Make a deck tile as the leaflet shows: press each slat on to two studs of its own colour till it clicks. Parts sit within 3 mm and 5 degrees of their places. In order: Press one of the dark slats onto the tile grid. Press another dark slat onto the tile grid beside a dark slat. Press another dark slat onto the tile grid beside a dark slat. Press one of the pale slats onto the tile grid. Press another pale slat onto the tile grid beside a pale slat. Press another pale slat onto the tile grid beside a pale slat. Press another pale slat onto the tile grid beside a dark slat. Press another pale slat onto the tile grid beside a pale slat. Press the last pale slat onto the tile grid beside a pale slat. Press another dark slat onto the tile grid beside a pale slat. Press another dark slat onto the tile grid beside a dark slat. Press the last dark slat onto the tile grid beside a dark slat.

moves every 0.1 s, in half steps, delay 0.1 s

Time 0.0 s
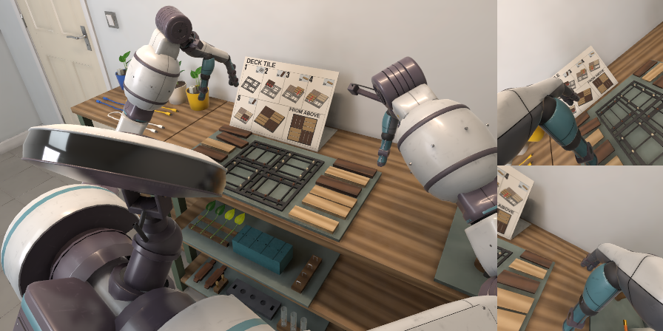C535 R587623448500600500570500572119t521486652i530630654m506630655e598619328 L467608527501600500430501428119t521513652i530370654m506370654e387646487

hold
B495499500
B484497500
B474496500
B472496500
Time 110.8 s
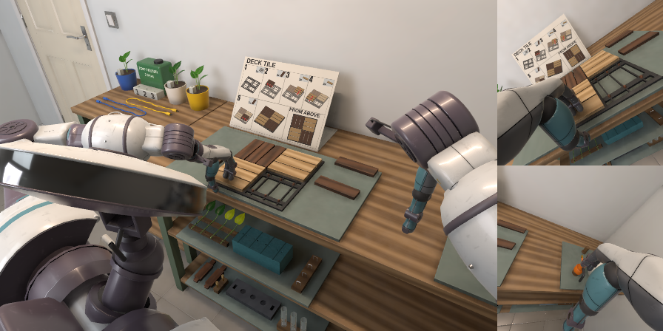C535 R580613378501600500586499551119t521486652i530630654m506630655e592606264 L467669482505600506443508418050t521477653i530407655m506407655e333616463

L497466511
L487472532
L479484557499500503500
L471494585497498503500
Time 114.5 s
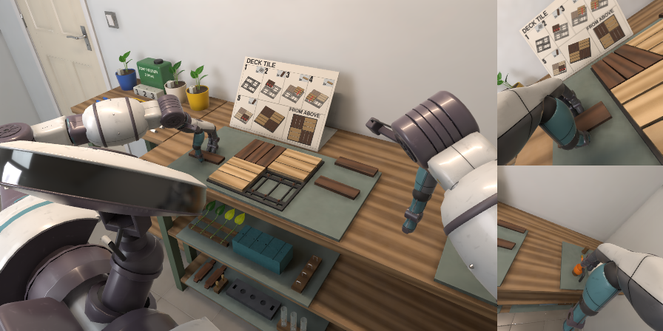C535 R580613378501600500586499551119t521486652i530630654m506630655e592606264 L450673532501600501446502416044t522476654i530412655m506413655e330617461

Lt501486498i500508498m500503499
L501504502
L501494502t501486498m500504499
L501480502i499507499
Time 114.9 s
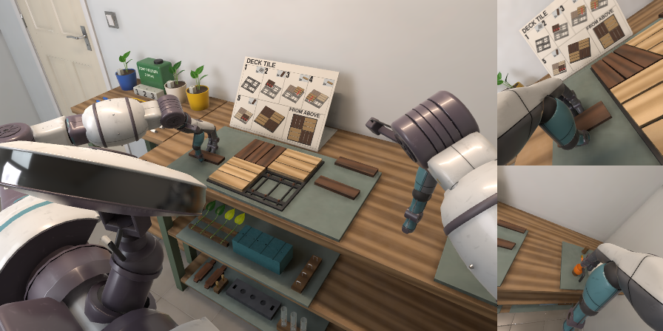C535 R580613378501600500586499551119t521486652i530630654m506630655e592606264 L449673532501600501446502416040t521474653i530414654m506413654e330617460

L501460502
L502446499
L506454494500506500500
L515470487501514502500
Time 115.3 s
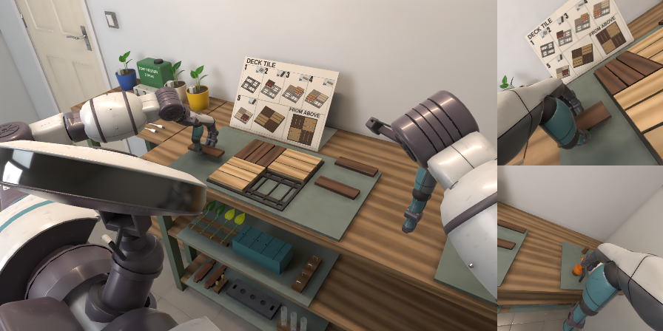C535 R580613378501600500586499551119t521486652i530630654m506630655e592606264 L450665532501600502445502416040t522473653i529413655m505413654e330616460

L526488477499522503500
L534496468499530504500
L538500462499536504500
Re502500499 L542500461499538504500e519488513
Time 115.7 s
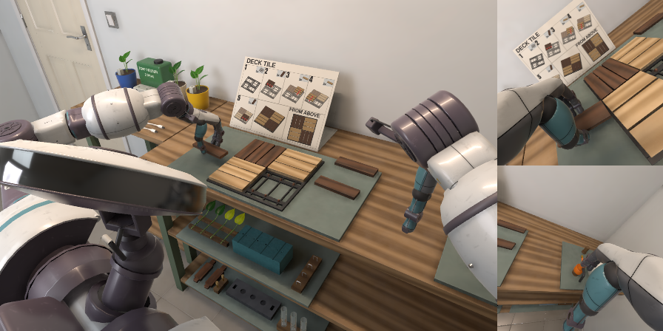C535 R580613378501600500586499551119t521486652i530630654m506630655e592606264 L455663526499600502431501427040t522473653i529413655m505413654e332616462

L544500460497538505500
L542498461497540505500
L541502459497540505500
L542500461497538505500
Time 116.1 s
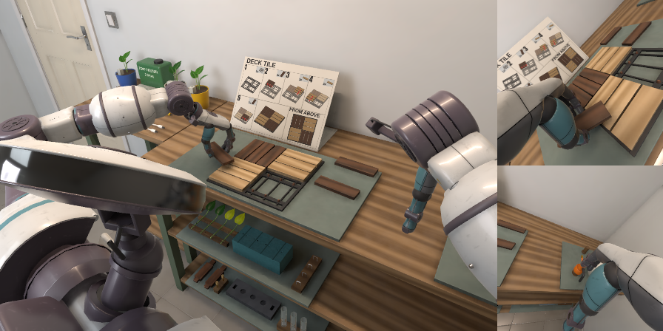C535 R580613378501600500586499551119t521486652i530630654m506630655e592606264 L464663518495600502414497450040t522473653i529413655m505413654e336614465

L541500459497538505500
L541498459497538505500e534488520
L542500461497538505500e536486520
L544498460499538504500e540488521
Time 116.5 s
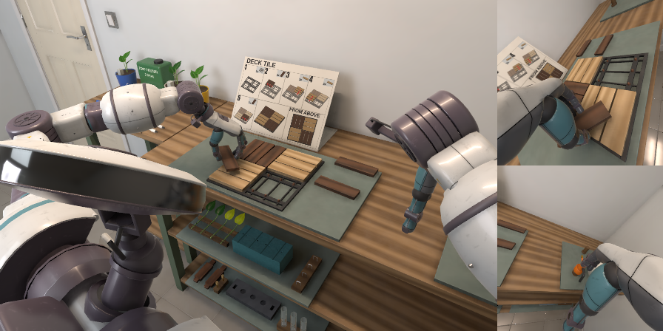C535 R580613378501600500586499551119t521486652i530630654m506630655e592606264 L473663510492600503403493475040t522473653i529413655m505413654e343612469

L542500461497538505500e542492520
L541500459497540505500e542492520
L541500459497540505500
L541500459497538505500
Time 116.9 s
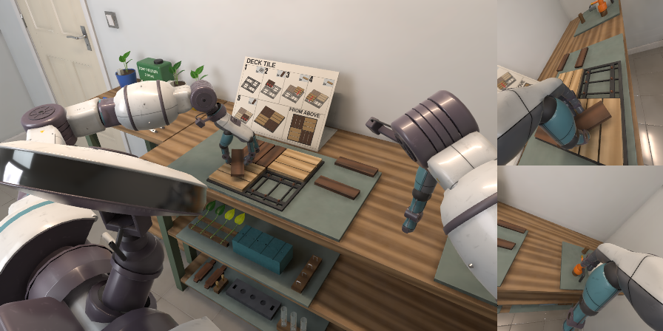C535 R580613378501600500586499551119t521486652i530630654m506630655e593606264 L481663501489599505401489504040t522473653i529413655m505413654e352610473

L544500460497538505500
L543500459497538505500
L541500459497538505500e556488517
L541500459499538504500
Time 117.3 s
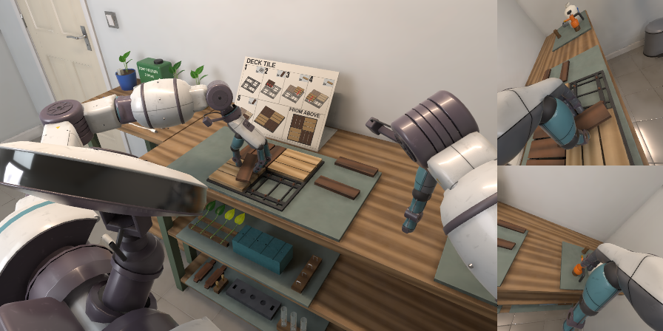C535 R580613378501600500586499551119t521486652i530630654m506630655e593607264 L490663493487599507406486531040t522473653i529413655m505413654e363610477

L538502462499536504500t500488498i500508498
L533510466499532504500
L526516477499522504500
L516520484499514503500
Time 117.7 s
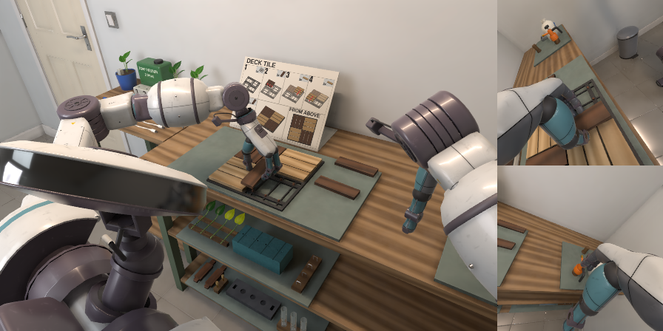C535 R580613378501600500586499551119t521486652i530630654m506630655e593606264 L498664486487599511417483553040t521473653i529413655m505413654e374608480

L506516494
L501512497
hold
L500502500
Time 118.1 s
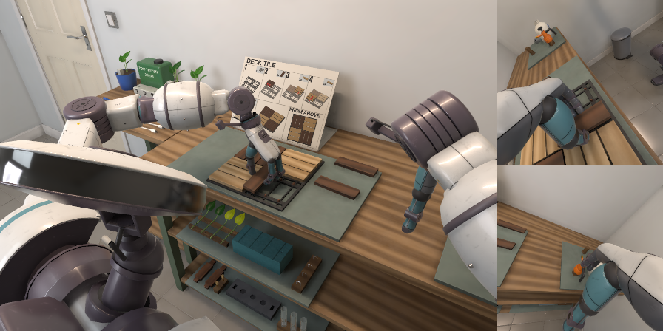C535 R580613378501600500586499551119t521486652i530630654m506630655e593606264 L499667484486598511419483557040t521473653i529413654m505413654e377610481

hold
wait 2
L500504500502500499500
L502508499504502499500
L502510499
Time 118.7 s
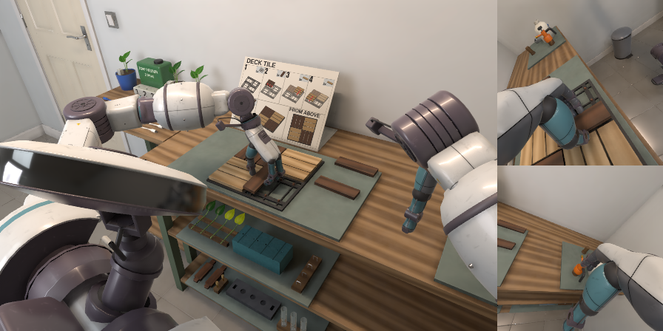C535 R580613378501600500586499551119t521486652i530630654m506630655e593606264 L499668484487598512419482556040t521473653i529413654m505413654e377610481

L502508499
L500508500
L500506500
L500506500
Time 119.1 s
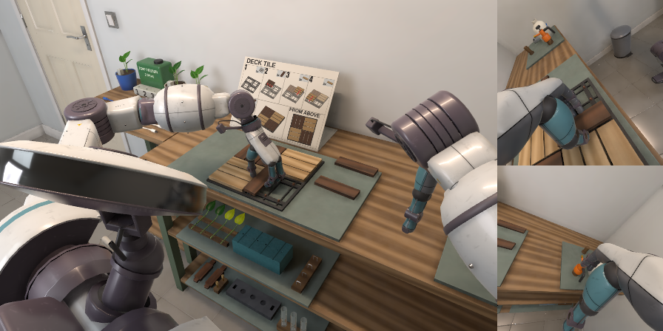C535 R580613378501600500586499551119t521486652i530630654m506630655e593606264 L499670484487598512420482557040t521473653i529413654m505413654e377611481

hold
hold
L500502500
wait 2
Lt500494499i500504499m500502499
Lt501500500i500500501m500501500
Lt500501500i500499500m500499500
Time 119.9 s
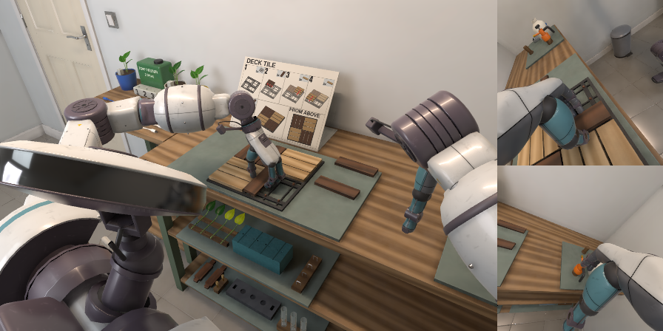C535 R580613378501600500586499551119t521486652i530630654m506630655e593606264 L499670484487598513420482557040t521473653i530413654m505413654e377611481

Lt500501500
Lt500501500i500499499m500499500
Lt500501500i500499500m500499500
Lt500505500i500496500m500495500
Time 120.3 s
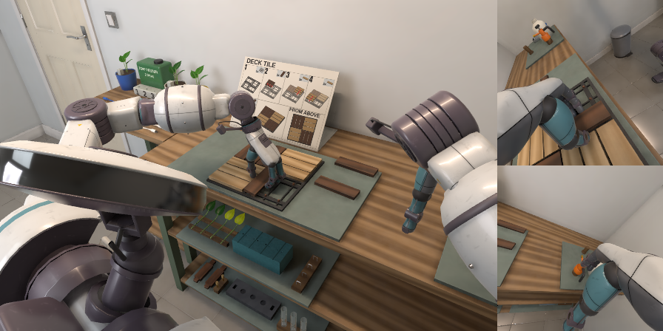C535 R580613378501600500586499551119t521486652i530630654m506630655e593606264 L500670484487598513420482557043t521475653i530412655m505412654e378611481

Lt500506500m500496500
Lt500506500
Lt500501500
Lt500498500i500499500
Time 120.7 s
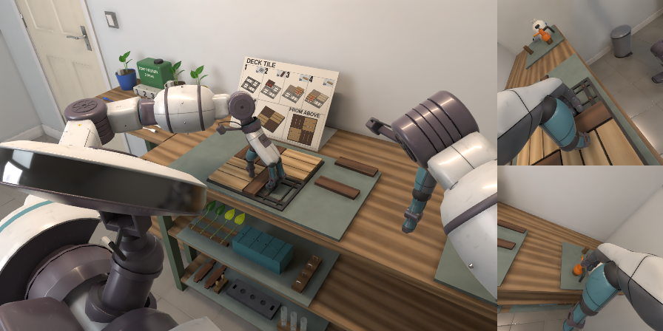C535 R580613378501600500586499551119t521486652i530630654m506630655e593606264 L499671484487598512420482557052t521480653i530408655m505408654e377611481

L500498500
L506494498497500497500
L513486496491498492500t500499500m501499500e500498500
L522484491489498491500e504496501
L527486485490500489500
